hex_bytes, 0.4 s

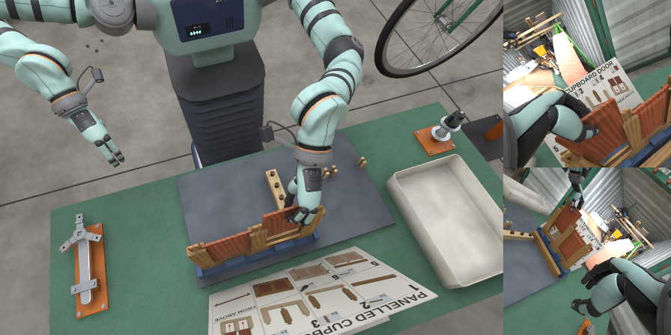R -311 551 322, 12 98 -16, 59 -20 -78, 29, tips 13 19 104, 18 60 105, 4 60 106. L 64 538 182, -30 95 -11, -27 3 96, 7, tips 13 -29 105, 18 -49 105, 3 -49 105. Base. Camera 832, -1 89 46, 100 2 0

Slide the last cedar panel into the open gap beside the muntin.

800800800800800800A3480080080080080080080080080073D804A487E080F810FFF800800800800800800800800800800800800
